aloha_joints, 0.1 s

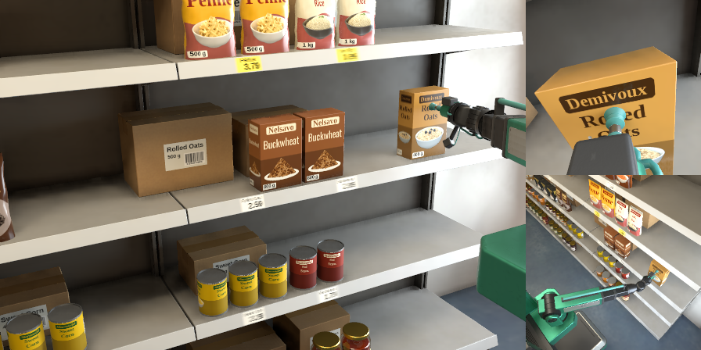R joints 26 84 70 70 103 -27 -105, 796 -270 164, 100 0 1, 0 -100 1, 0. Torso joints 580. Camera -555 971 577, 85 -41 -34, -44 -90 -2
[0.454, 1.461, 0.070, 0.070, 1.805, -0.469, -1.834, 0.00, 0.580]

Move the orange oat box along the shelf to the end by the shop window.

[0.454, 1.462, 0.070, 0.070, 1.789, -0.467, -1.815, 1.00, 0.580]
